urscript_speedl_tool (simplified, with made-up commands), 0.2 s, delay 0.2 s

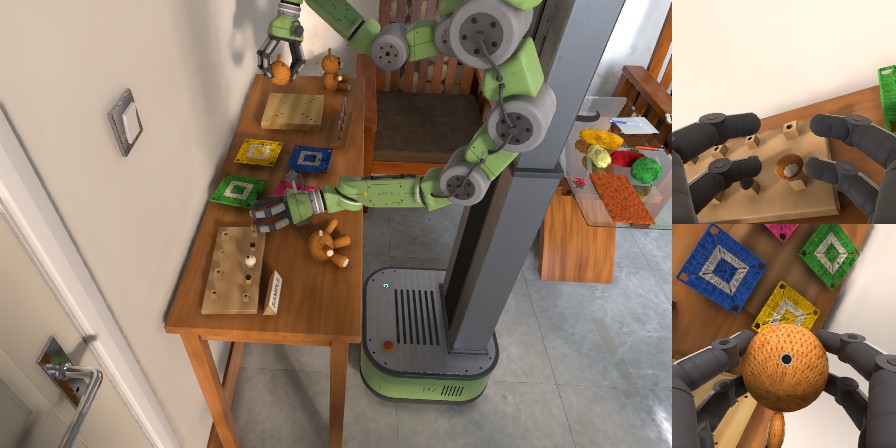R -147 617 1221, -20 92 -34, -85 -34 -41, 43, tips 19 -29 145, 18 30 145, -18 31 145, -18 -30 145. L -194 800 839, -96 17 -20, -11 45 89, 33, tips 19 25 131, 18 -24 131, -18 -24 131, -18 25 131. Base. Camera 1643, 1 70 72, 100 -2 0

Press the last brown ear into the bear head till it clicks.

right: speedl(in_tool([0.000, 0.000, 0.000, 0.00, 0.00, 0.00]), a=5)
right: rq_move(198)
right: set_thumb([0.000, 0.000, 0.000])
right: set_index([0.000, 0.000, 0.000])
right: set_middle([0.000, 0.000, 0.000])
right: set_ring([0.000, 0.000, 0.000])
left: speedl(in_tool([0.115, -0.062, -0.043, 0.00, 0.00, 0.00]), a=5)
left: rq_move(187)
left: set_thumb([0.000, 0.000, 0.000])
left: set_index([0.000, 0.000, 0.000])
left: set_middle([0.000, 0.000, 0.000])
left: set_ring([0.000, 0.000, 0.000])
set_base([0.000, 0.000, 0.00])
